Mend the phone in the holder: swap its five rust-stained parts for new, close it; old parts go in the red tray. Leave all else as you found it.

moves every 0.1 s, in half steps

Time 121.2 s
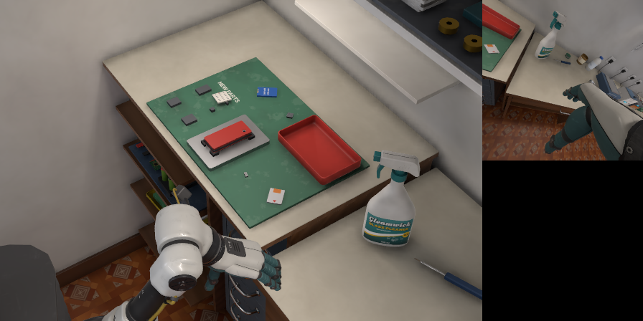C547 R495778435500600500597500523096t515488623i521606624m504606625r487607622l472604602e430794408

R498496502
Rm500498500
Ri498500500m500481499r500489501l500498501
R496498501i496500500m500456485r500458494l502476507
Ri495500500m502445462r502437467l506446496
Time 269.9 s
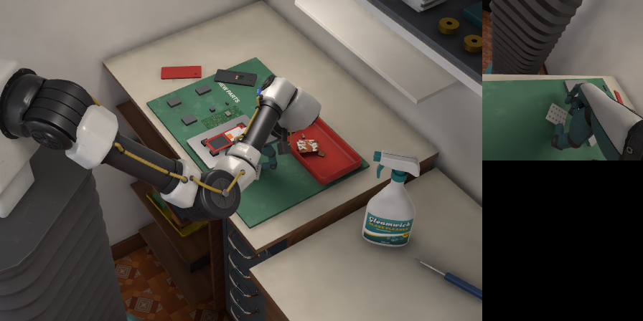C547 R501815539500600500402500520028t516517607i516577607m507544574r490540566l479539560e478765474

hold
R498508500500498500500
R498518500500494500500
R498520500
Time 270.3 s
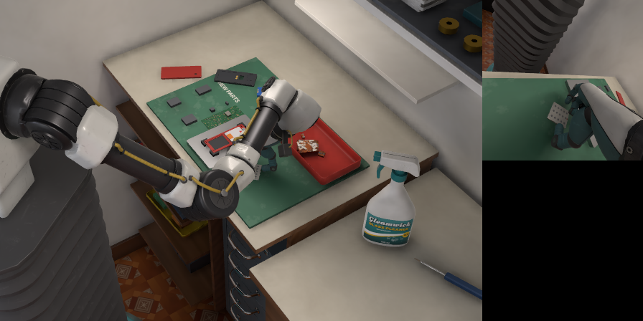C547 R501816539499600500402499519028t516517607i516577607m507544574r490540566l479539560e477766476

R498516500
R498512498
R498508498
hold
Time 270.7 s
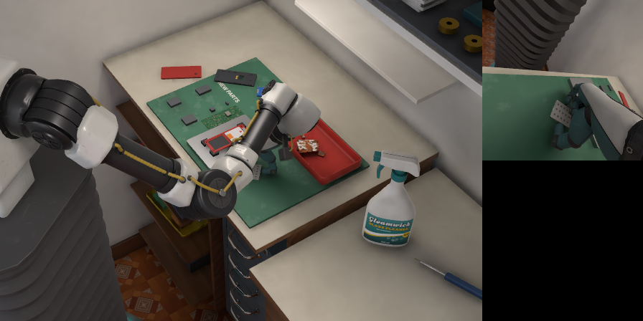C547 R501820539500600500402499517028t516517607i516577607m507544574r490540566l479539560e476767477

hold
R496500501
Rt500505500i500495500
hold
hold
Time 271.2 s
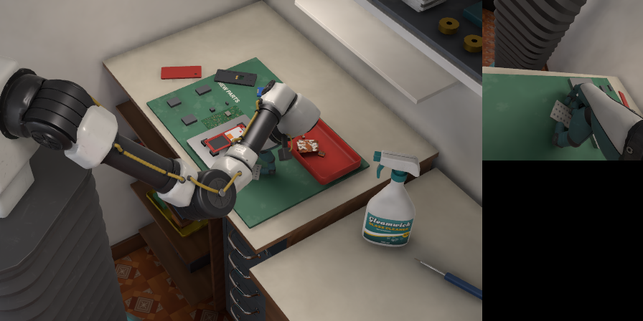C547 R500820539500600500402500517023t516520606i516574607m507544574r490540566l479539560e476767477

Rt501503500i501495501
hold
Rt500499500i500495500
Ri500498499
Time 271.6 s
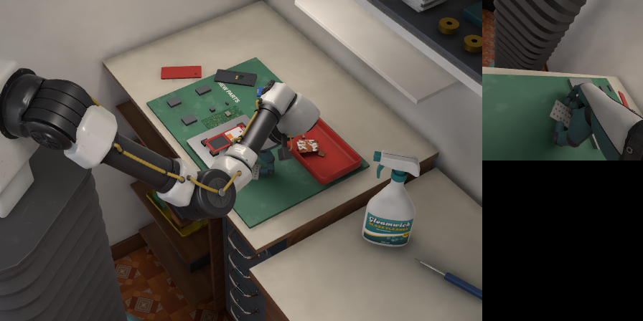C547 R500820539499600500402499517021t516521607i517571608m507544574r490540566l479539560e476767477

Rt500502499i501497498m500500498r500500498l500500498
R500498498i500498499m500500497r500500497
R498496498t500504499i500496499m500500497l501500497
R498492498m500500497r500500497
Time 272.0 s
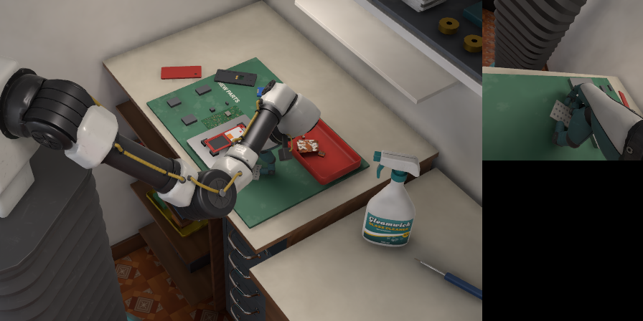C547 R501820539500600500402499517020t516522606i517571607m507544571r490540563l479539557e476767477

R498486500i501495499m500500497r500500497l501501498
R498480500t501504499i501494499m500500497l500500498
R498474500t501505499m500500497r500500497l500500498
R498474498t500506498i501493498m500500497l500500498
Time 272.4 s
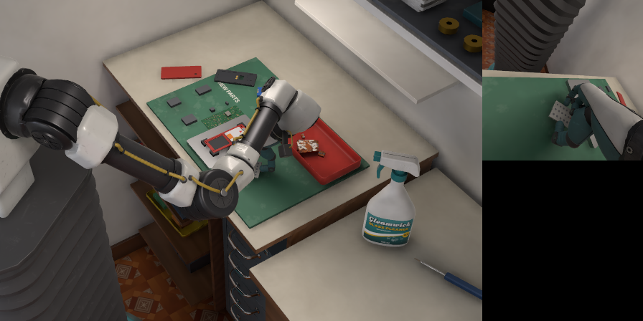C547 R501816539500600500402500517020t517522607i517571608m507544567r490540560l479540554e477766476

R498480498
Rt500507498i501492497m500500497r500501498l500501498
hold
hold
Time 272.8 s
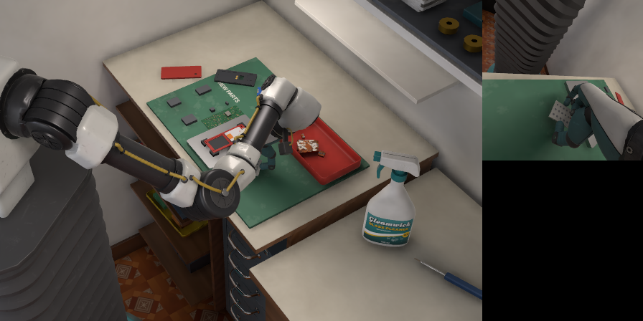C547 R501815539500600500402499517020t517522607i517571608m507544564r490541558l478541552e478765475

R480488519498518500500m500501499r500501498l500501499
R463480538496538501500
R443474556492560501500
R433476566492572503500r499502499l500501499
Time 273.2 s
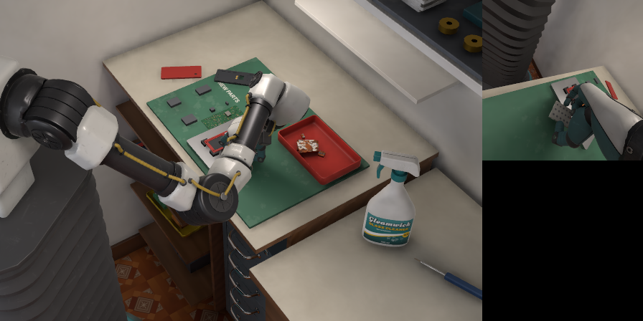C547 R494812546499600497410500543021t517522607i517571608m507545563r490542556l478541551e477766473

R431482570493576505500
R435488566495572507500
R451496551497556505500
R465504535497540505500
